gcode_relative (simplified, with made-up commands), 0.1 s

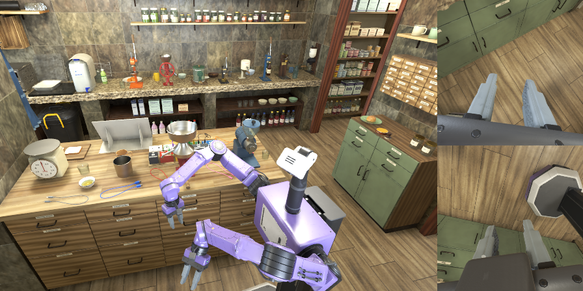R 511 -237 171, -5 13 -99, -93 -36 0, 38. L 520 65 168, 45 42 -79, 67 -74 -1, 38. Base. Camera 598 598 1128, -28 -80 -53, -94 33 1

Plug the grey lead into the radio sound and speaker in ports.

M100 (base) 31.0 -0.5 -2.0
